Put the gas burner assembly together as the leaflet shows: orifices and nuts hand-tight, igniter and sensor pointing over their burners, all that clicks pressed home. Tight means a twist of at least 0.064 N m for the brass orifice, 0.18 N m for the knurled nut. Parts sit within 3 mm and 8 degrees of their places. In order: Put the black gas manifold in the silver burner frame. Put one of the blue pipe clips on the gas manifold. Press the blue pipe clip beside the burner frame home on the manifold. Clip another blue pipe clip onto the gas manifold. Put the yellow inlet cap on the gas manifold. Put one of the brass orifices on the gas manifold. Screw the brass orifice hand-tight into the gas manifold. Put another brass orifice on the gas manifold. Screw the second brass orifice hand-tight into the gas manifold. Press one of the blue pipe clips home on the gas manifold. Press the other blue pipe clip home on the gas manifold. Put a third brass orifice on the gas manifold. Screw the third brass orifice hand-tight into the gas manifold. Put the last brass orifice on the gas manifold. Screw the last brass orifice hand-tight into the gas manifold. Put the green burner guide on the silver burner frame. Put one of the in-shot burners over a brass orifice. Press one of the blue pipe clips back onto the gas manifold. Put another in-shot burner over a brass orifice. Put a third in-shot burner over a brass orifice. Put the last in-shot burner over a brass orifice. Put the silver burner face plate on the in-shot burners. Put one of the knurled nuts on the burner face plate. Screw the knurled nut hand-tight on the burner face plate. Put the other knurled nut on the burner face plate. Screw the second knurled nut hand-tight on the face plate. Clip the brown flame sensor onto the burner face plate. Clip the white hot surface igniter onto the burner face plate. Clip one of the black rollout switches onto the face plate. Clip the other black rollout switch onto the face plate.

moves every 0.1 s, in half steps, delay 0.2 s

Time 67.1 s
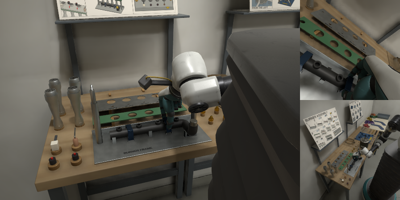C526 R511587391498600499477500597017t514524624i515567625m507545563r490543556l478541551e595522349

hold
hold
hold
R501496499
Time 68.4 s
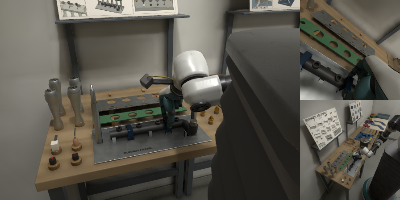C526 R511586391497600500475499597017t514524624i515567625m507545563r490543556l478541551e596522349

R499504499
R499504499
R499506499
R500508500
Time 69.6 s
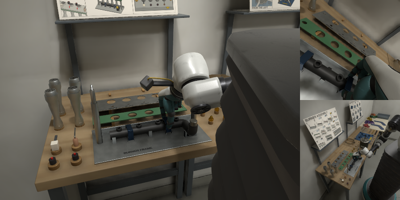C526 R511587391497600501474498596017t514524624i515567625m507545563r490543556l478541551e596522348

R500496500
R500494500
hold
hold
R497496497
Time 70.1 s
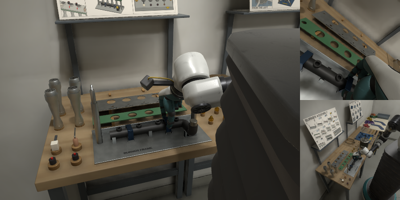C526 R511586391497600501474498597017t514524624i515567625m507545563r490543556l478541551e596522349

hold
hold
R500498497500500503500
R501500499
R501500499500502503500
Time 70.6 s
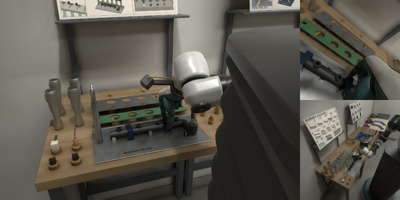C526 R511586391497600501474498597017t514524624i515568625m507545563r490543556l478541551e596522348

R500502500
R499502499
R499504499
R500506497
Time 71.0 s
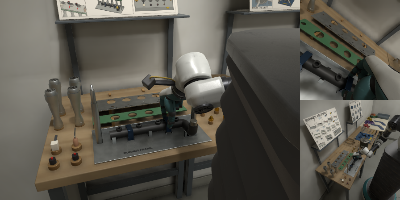C526 R511586391495600501475498597017t514524624i515568625m507545563r490543556l478541551e597521348

R500506497500500500500
R501508499
R501510499t502522494i504478493
R499498499500500500500
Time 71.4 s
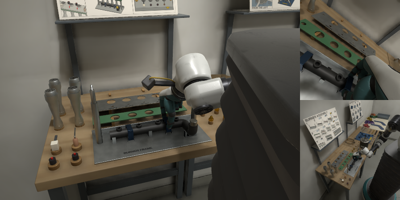C526 R511587391495600501475497597017t514524624i515568625m507545563r490543556l478541551e597522348

hold
R500498500
hold
hold
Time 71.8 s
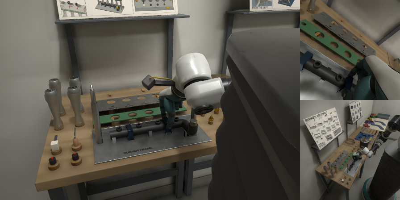C526 R511587391495600501475497597017t514524624i516568625m507545563r490543556l478541551e597521348

hold
R500498497
R500496497
R500494497
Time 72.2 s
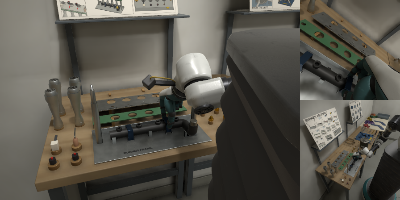C526 R511587391494600501475497597017t514524624i516567625m507545563r490543556l478541551e597521348

R499494499
hold
hold
hold
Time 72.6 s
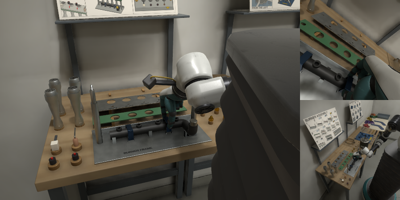C526 R512586391494600501475497597017t514524624i516568625m507545563r490543556l478541551e598521349

hold
R497500500500502500500
R497502500
R496502499t504522494
R496502499
R497502497
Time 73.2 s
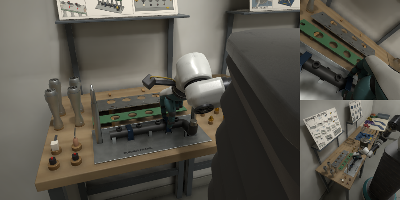C526 R511586391494600501475497597017t514524624i516568625m507545563r490543556l478541551e597521348

R499504499
R499504499
hold
R499504499
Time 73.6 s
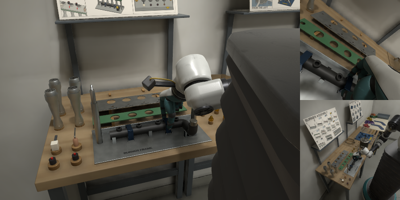C526 R511587391494600501475497597017t515524624i516567625m507545563r490543556l478541551e597522348

hold
R497504500
hold
hold
R499498499
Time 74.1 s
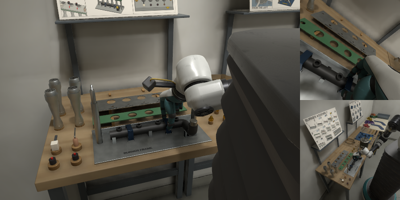C526 R511588391494600501475497597017t515523624i516567625m507545563r490543556l478541551e597522348

hold
hold
hold
R499498499
hold
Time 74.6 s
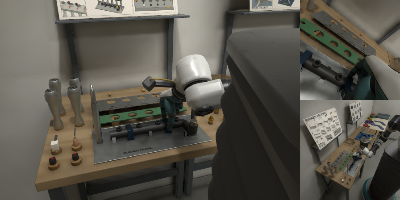C526 R511588391494600501475498597017t515523624i516567625m507545563r490543556l478541551e597522348

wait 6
Rt502519495i502483495
Rt501507499i501494499
Rt500499500i500501500
Rt500497500i500503500
Rt500495500i500504500
Rt500493500i500509500m500499505r500499502l501498502
Rt500495500m500499506r500498506l501498505
